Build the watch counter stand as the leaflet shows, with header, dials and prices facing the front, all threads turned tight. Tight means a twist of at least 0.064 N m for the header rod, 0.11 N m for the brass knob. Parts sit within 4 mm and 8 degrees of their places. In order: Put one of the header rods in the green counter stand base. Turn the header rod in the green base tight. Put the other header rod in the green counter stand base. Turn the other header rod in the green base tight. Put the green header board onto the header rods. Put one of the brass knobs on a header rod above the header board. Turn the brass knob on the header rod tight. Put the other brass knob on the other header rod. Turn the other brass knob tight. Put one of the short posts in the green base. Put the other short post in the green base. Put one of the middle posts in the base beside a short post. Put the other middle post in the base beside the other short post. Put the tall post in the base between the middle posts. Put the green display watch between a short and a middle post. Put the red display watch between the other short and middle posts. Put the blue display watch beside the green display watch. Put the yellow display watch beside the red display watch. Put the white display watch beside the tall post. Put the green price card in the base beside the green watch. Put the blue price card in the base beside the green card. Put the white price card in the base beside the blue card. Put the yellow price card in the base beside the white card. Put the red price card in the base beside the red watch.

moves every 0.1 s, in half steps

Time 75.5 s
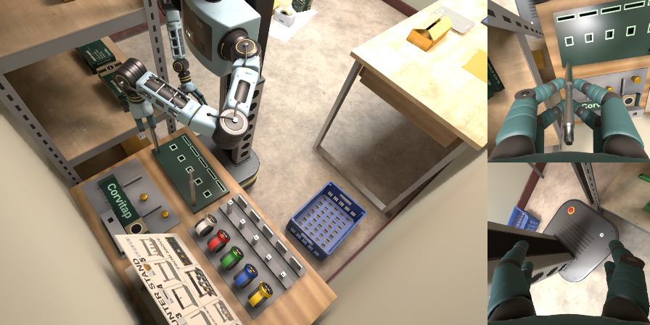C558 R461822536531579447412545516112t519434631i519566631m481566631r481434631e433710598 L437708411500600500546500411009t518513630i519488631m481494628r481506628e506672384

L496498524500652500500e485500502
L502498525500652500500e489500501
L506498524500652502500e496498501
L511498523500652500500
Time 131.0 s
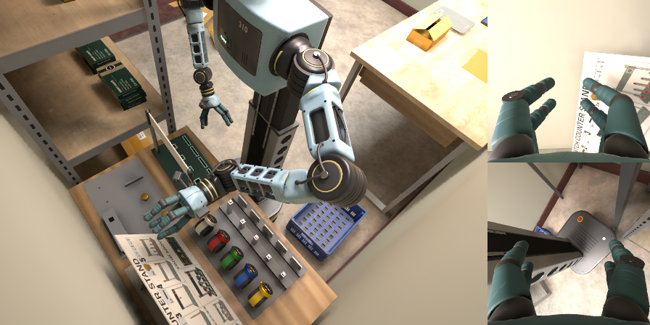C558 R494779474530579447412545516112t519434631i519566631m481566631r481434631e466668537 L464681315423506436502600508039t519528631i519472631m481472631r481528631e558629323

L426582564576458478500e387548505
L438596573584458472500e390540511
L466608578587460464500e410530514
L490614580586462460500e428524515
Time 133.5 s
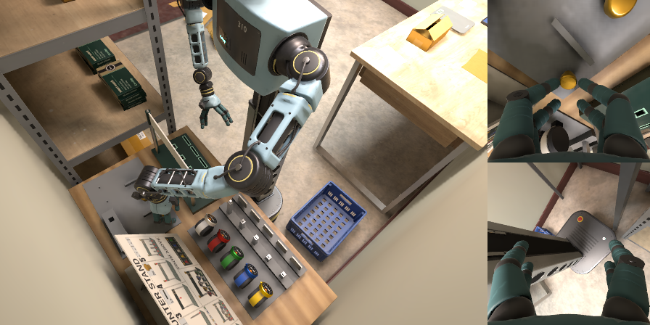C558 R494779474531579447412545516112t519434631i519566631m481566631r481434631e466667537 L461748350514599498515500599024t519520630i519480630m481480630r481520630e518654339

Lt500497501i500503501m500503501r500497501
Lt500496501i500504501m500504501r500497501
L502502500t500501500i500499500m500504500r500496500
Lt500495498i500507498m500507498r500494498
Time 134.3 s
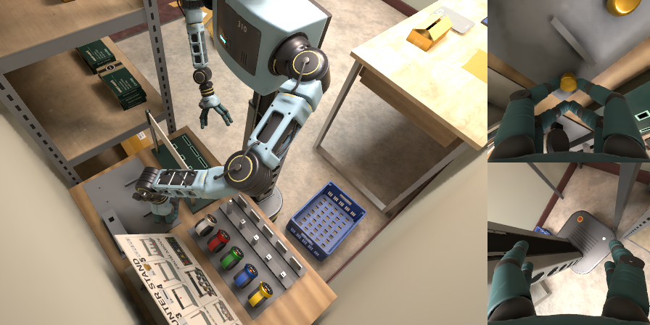C558 R494779474531579447412545516112t519434631i519566631m481566631r481434631e466667537 L461749350514599498516500599018t519517630i519482631m481495626r481506626e518655339

Lt500481492
L504498499r500484491
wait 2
Lt500482493i500529486m500515492r500485492
hold
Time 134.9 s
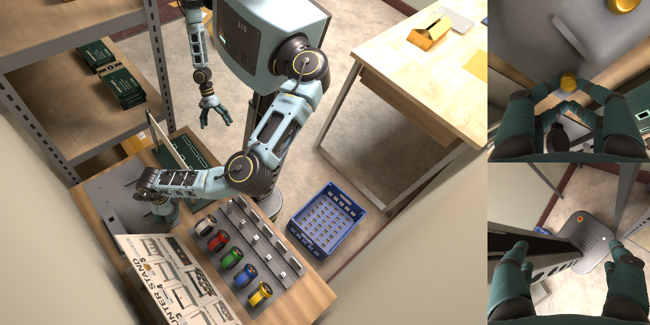C558 R494779474531579447412545516112t519434631i519566631m481566631r481434631e466667537 L461749350514599498516500599018t519517630i519482631m481495626r481506627e518655339

Lr500486492
Lt500483493i500528486m500514492
L502492500t500484494i500527487m500513493r500487493
L502476500i500526488
L502446500m500512494r500488494
L502408500e515452467
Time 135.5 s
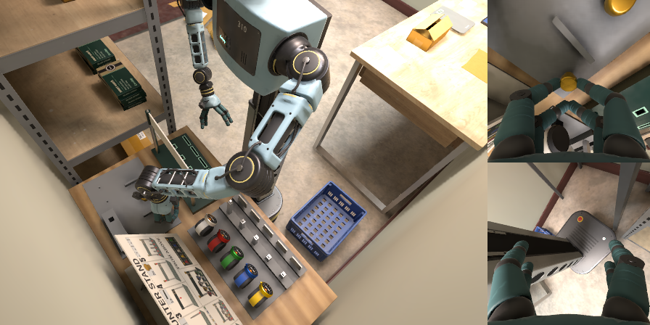C558 R494779474531579447412545516112t519434631i519566631m481566631r481434631e466667537 L461747350514599498516500599018t519517630i519482631m481495627r481506627e519653338

L504374501500506500500t500485494i500525488e523436458
L508352500500516500500e525426457
L514340501500534498500e531424458
L522336503500556498500m500511494r500489494e532422463
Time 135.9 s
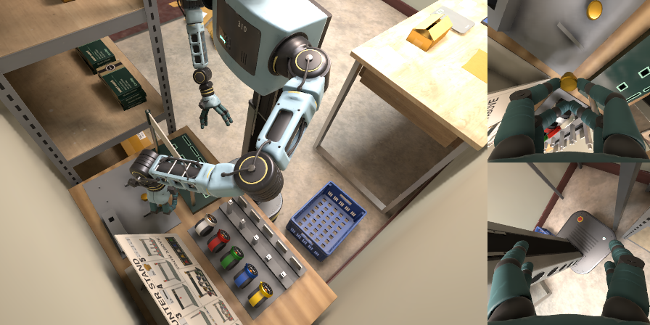C558 R494779474531579447412545516112t519434631i519566631m481566631r481434631e466667537 L462724350513599497523500597019t519517630i519482631m481495627r481506627e523643331

L528336505500576498500e537422466
L532336506500592498500e540424471
L537342509500604498500e543428476
L542354513499608498500e544434480
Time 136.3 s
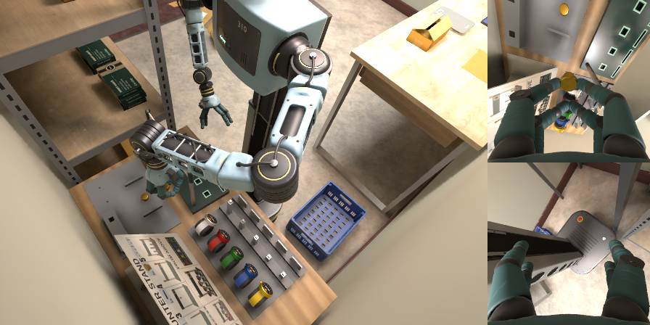C558 R494779474531579447412545516112t519434631i519566631m481566631r481434631e466667537 L466699351510599491563501577019t519517630i519482631m481495627r481506627e530630326

L553376520499608498500e550444484
L563408526499604498500
L567440529500592498500
L560470525500570498500
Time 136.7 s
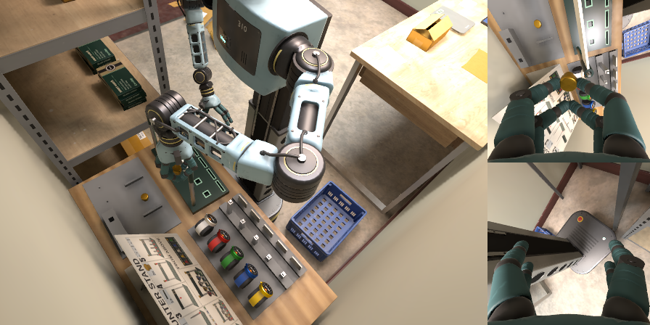C558 R494779474531579447412545516112t519434631i519566631m481566631r481434631e466667537 L474682354503599486595501531019t519517630i519482631m481495627r481506627e539623323

L545488520501546496500
L526498513
L513500507
hold
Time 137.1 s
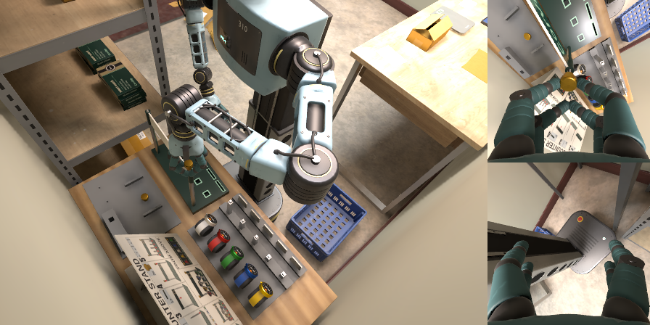C558 R494779474531579447412545516112t519434631i519566631m481566631r481434631e466667537 L480681356502599486599500511019t519517630i519482631m481495627r481506627e543623322

L503500503500502500500
hold
hold
L504500501
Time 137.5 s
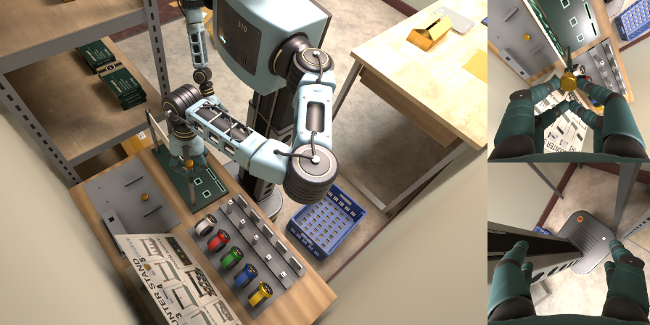C558 R494779474531579447412545516112t519434631i519566631m481566631r481434631e466667537 L480681356502599486599500511019t519517630i519482631m481495627r481506627e543623322

L502504499
L504510499
L504514499
L504518501
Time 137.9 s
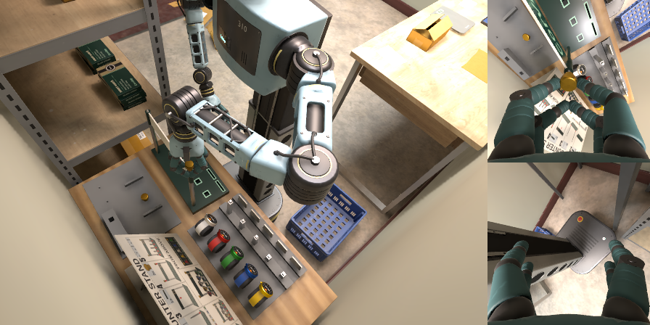C558 R494779474531579447412545516112t519434631i519566631m481566631r481434631e466667537 L480682356502599486599500511019t519517630i519482631m481495627r481506627e544623322

L504518501500500502500
L504514501
L504510501
hold
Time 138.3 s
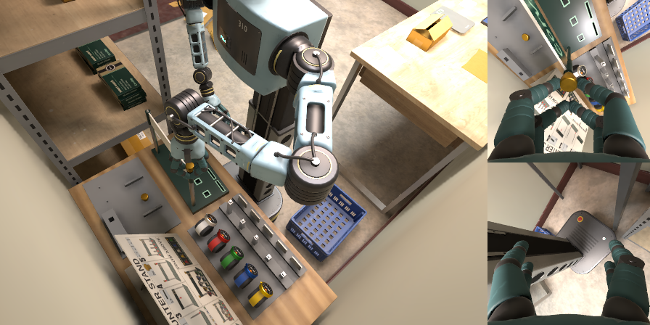C558 R494779474530579447412545516112t519434631i519566631m481566631r481434631e466667537 L480684356501599486599501511018t519517630i519483630m481495627r481506627e544624322

hold
hold
L502506500
L502500500i500526487m500512493r500488493
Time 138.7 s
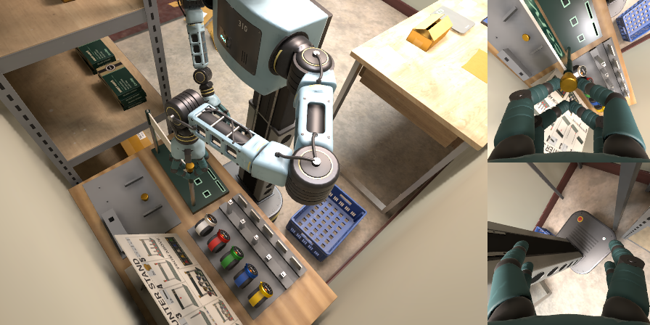C558 R494779474530579447412545516112t519434631i519566631m481566631r481434631e466667537 L480684356500599486599501511018t519517630i519483630m481495627r481506627e544624322

L502492500
L502484500
L502480500
L502480500
